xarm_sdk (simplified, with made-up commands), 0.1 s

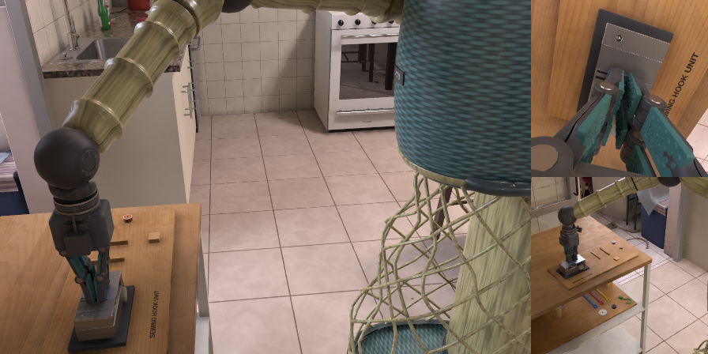R 784 349 937, 1 0 -100, -100 -8 -1, 5. Camera 526 989 1459, -4 -88 -47, -100 5 -3
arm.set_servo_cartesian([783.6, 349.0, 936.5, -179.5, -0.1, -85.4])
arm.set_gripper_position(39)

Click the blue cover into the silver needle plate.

arm.set_servo_cartesian([783.8, 348.9, 923.3, -179.7, -0.2, -85.4])
arm.set_gripper_position(0)
